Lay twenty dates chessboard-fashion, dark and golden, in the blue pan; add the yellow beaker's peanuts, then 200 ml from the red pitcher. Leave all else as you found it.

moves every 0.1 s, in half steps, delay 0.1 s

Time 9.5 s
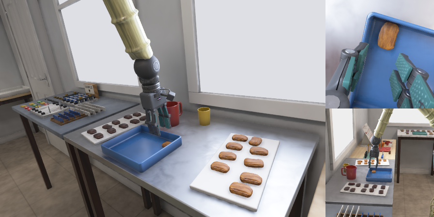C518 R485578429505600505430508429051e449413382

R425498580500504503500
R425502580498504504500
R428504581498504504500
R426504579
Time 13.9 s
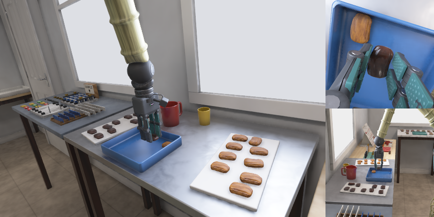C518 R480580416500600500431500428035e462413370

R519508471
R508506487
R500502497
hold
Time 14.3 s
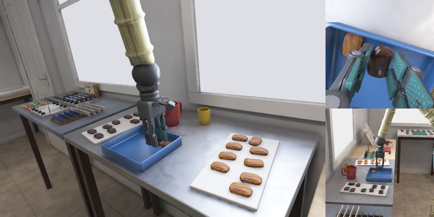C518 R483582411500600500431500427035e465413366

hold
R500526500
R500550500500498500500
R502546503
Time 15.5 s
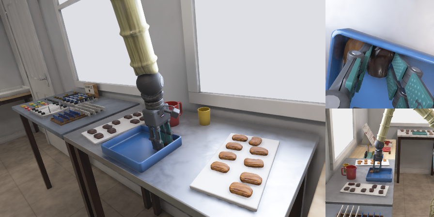C518 R488590416506600507432509427035e466419374

R502502503503500498504
hold
hold
hold
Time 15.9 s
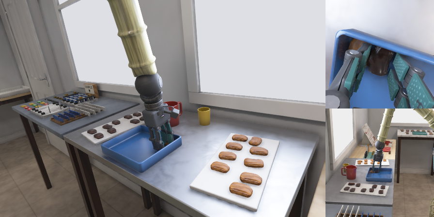C518 R489590416508599509433512427039e463419376

hold
hold
hold
R500464500
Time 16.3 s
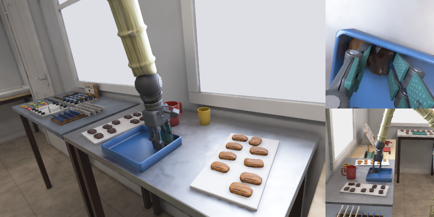C518 R489590416508599509433512427039e463419376

R503432498
R517440483498502501500
R533468464497502502511
R553490451495502504500
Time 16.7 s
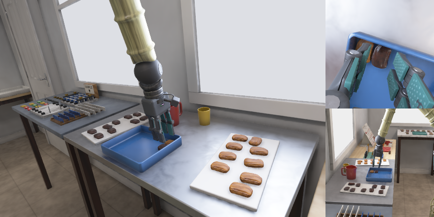C518 R491579414508599509432512428040e463412367

R565498440495502504500e547504436
R567498436497502502500e547508433
R566498434497502502500e546512431
R566502434495502504500e546516434
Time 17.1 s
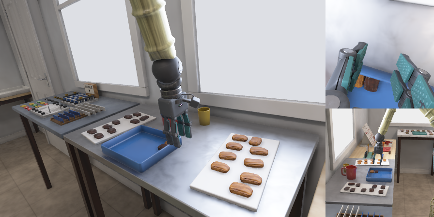C518 R505578401505600506431508428050e473413352

R568506437495502504500e543518436
R567510436497502502500e541520440
R564512438497502502500
R556512444497502502500
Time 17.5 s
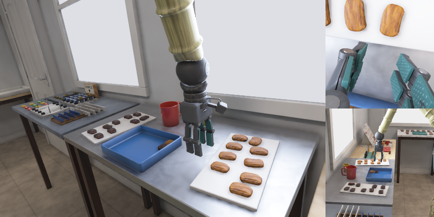C518 R520580386502600503430504429050e483417337

R547514456497502502500
R532516469496502501500
R517516483496500501500
R505510494
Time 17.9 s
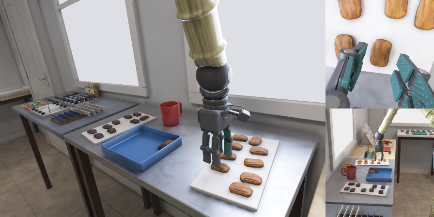C518 R529583377500600501429501430050e489422328

hold
hold
hold
R498520501500494500500
R500538500500488500500
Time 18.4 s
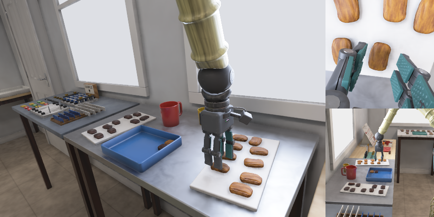C518 R529584377500600500429500430050e490423328

R500532500500490500500
R500514500
R498502501
hold
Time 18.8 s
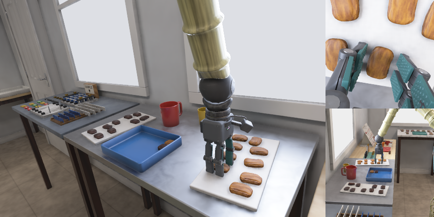C518 R530591377500600500434500425050e493427330

R498498501500500500484
R500500500
hold
hold
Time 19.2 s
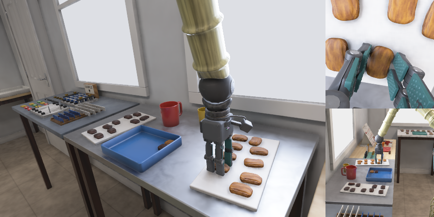C518 R529590377500600500434500425037e493427330

hold
hold
R494474502
R484450505
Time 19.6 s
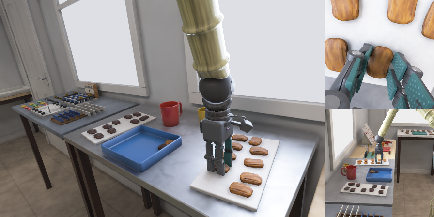C518 R529590377500600500434500425036e493427330

R450444517498500501500
R417456529497502502500
R400474536495502504500
R395490540
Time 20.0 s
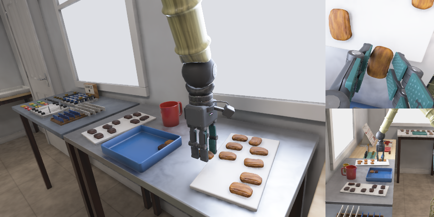C518 R517579381499600499433499426036e486418331

R394498538497500502500
R394500538497502502500
R392502539498502504500
R396504537496500505500
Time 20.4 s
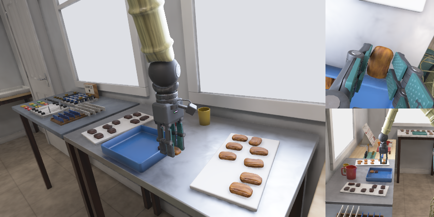C518 R494579390498600496432496427036e474411347

R408504533496500505500
R421506528
R443508520498502504500
R465510513
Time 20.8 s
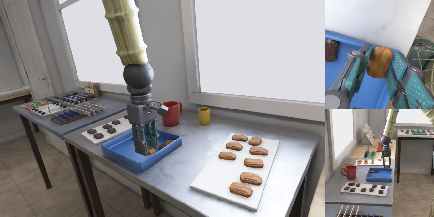C518 R475580396496600494432493427036e465409360

R483506507
R496502501
hold
hold
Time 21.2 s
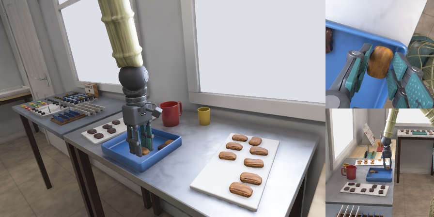C518 R471581397494600494432491427036e463410363

R501526502
R500550503
R500548503
R500528500
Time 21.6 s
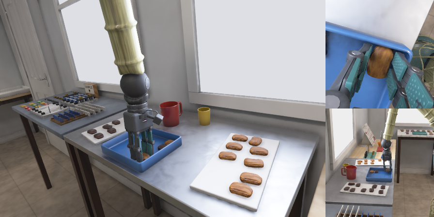C518 R471588398494600493432491427036e465414367

R499512498
R499504498500500500504
hold
R498502501
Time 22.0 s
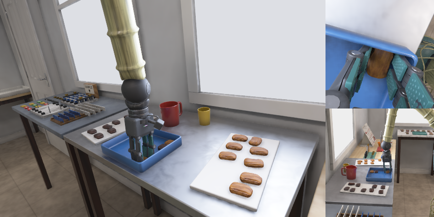C518 R471591397494600493432491427039e466417370

hold
hold
hold
hold
R500458500
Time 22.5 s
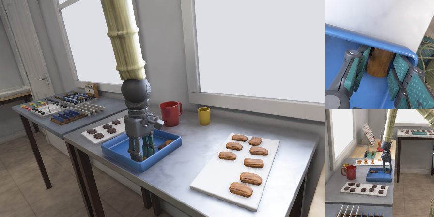C518 R471591398494600493432491427040e466417371

R498422504
R484432522502504499500
R470466544502506499510
R459488570502508499500
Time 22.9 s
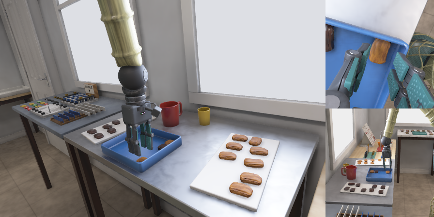C518 R470580399494600494431492428040e462409363

R452496583502508499500
R444496583502508499500
R444498583502508499500
R446500585503508498500
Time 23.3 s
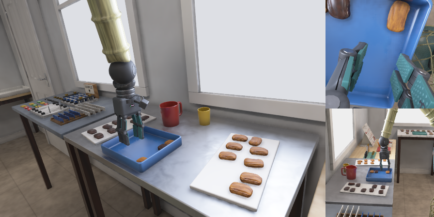C518 R460578416496600495427493432050e453409374

R447502586503508498500
R446502585502508499500
R446502585502508499500
R447504583504508499500
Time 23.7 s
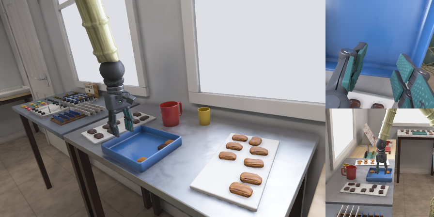C518 R448578435497600496423495437050e441411386

R447506583504508499500e445520550
R447508583503508498500e442522550
R446508582503508498500e448524548
R453512572502510499500
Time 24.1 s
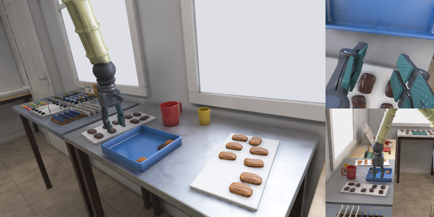C518 R436580453499600498419498442050e429416398

R462516560502508499500e473526535
R475518541503506498500e494524522
R487516522503506500500e498518514
R494510509e499510508
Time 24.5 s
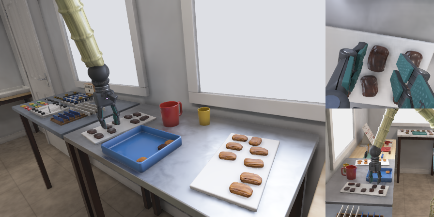C518 R428583466500600499415500447050e423421406

R497504502e500502503
R499500498502500499500e502498499
hold
R500498500
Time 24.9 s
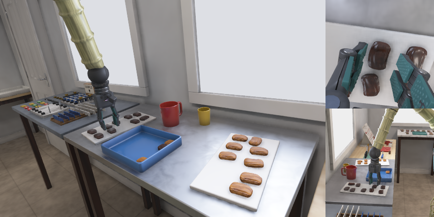C518 R427585468500600500414500448050e422423407

R501502502
R501520502500496500500
R503536500500492500500
R503532500
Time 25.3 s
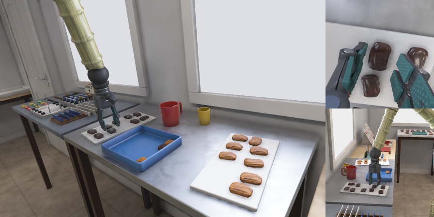C518 R427586468500600500415500447050e423424408

R502516499
hold
hold
R500500500500500500484
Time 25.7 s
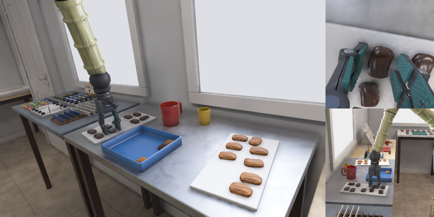C518 R427591468500600500416500445050e424427410

hold
hold
hold
hold
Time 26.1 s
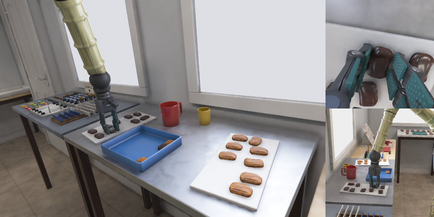C518 R427591468500600500416500445036e424427410

hold
R503476498
R509454488500498500500
R528448464500494500500
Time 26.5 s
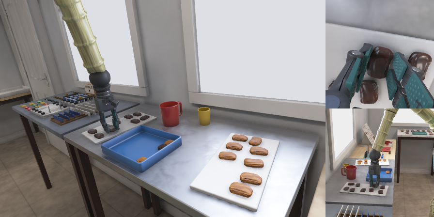C518 R428587467500600500416500445035e424426409

R549458442500492500500
R564472428500492500500
R569488422500492500500
R569496422500492500500
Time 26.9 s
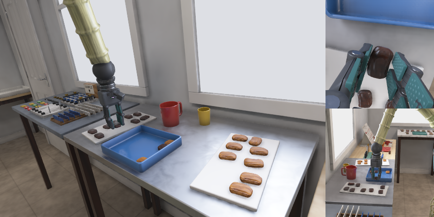C518 R439579454500600500420500440035e432416398

R568500423500492500500
R569500422499492498500
R569500422499494498500
R569502422497494500500
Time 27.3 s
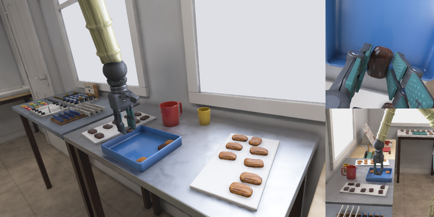C518 R455579437500600501424500436035e444413386

R569502422499492498500
R569502422500492500500
R566502424500492500500
R559504432499492498500
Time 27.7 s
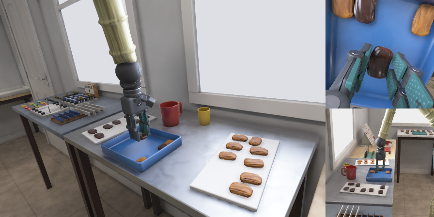C518 R470580419499600501427500431035e456412374

R550504443499492498500
R535506460499492498500
R521508475
R511506487499498498500
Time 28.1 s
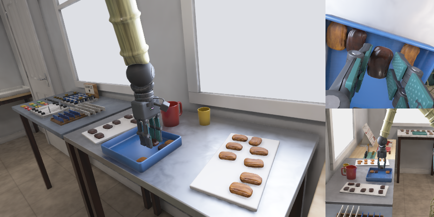C518 R480581408500600501431500427035e465412364

hold
hold
R498526501
R500552500
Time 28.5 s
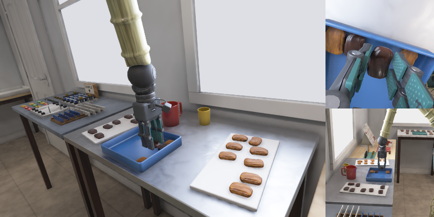C518 R480582407500600501432501427035e466412363

R500548500498500501500
R495526496
R483508483
R474500472
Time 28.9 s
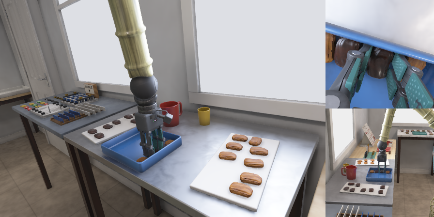C518 R480591406500600500432499427035e468419370

R479494478497500502500
R488492491492500509500
R495494494488500511500
R496500491488500511500
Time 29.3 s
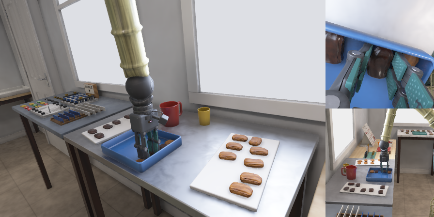C518 R476590403496600496432494427035e468417368

R494500495493500508500
R496500501497500502504
hold
hold
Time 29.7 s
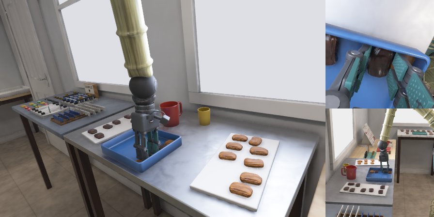C518 R475590402492599491432488427039e472419365

hold
hold
hold
R499464498
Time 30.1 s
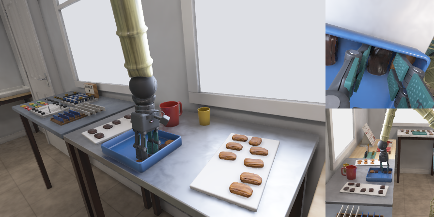C518 R475590402492599491432488427039e472419365

R503432498
R527440493502496499500
R555468490503492498511
R585490487503490498500
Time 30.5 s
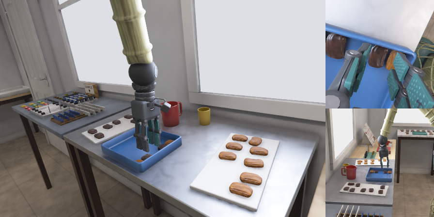C518 R479579400493599492434489426039e471413357

R600496484503490498500
R603498481503490498500
R605500480505490496500
R606504482504490495500
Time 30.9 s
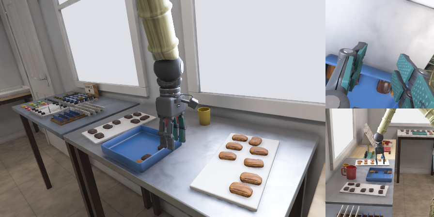C518 R501578397495600494440492421050e480416344

R606506482504490495500
R604508483504492495500
R602510480504490495500
R590512484505490496500
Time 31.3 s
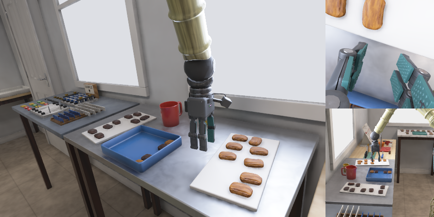C518 R524580393497600497445496416050e490424332

R575514487505492496500
R551518492504492495500
R529518496502494496500
R510510500
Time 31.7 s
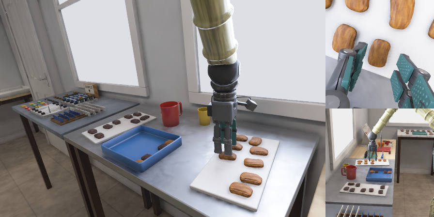C518 R538584390499600500451499413050e497432325

hold
hold
hold
hold
R498520501500498500500
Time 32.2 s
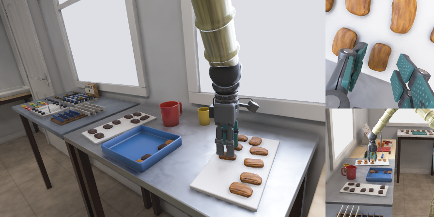C518 R539584390500600500451500413050e498433325

R496538501
R497532500500498500500
R500514503
hold
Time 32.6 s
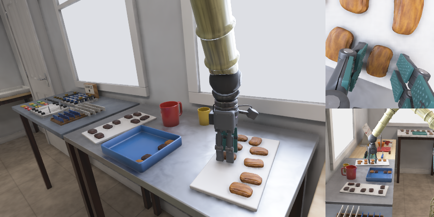C518 R539590390500600500452500412050e500437327

R497500500
R497500500500500500483
hold
R500498500
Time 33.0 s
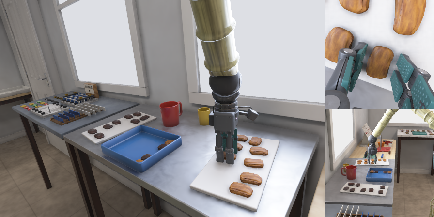C518 R539591390500600500453500412048e500437328

hold
hold
hold
R494474502500502500500
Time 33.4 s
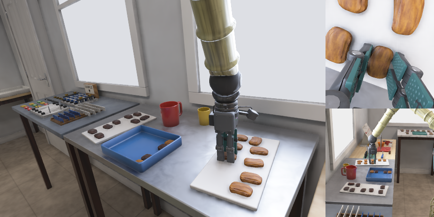C518 R539591390500600500452500412035e500437328

R485452506500504500500
R453446517500506500500
R419456528500510500500
R400472533500512500500
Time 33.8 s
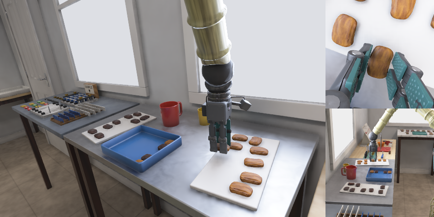C518 R532582392500600500449500414035e496431327

R396488534500510500500
R396498534498510501500
R396502534498512501500
R396502537500512500500
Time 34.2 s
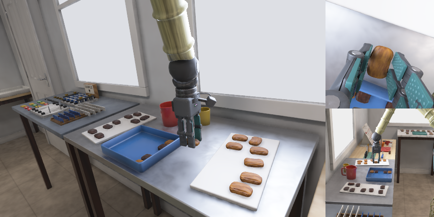C518 R510579400500600500442500419035e485420340

R397502536501510502500
R408504530501510502500
R423506524501510502500
R446508517500510503500
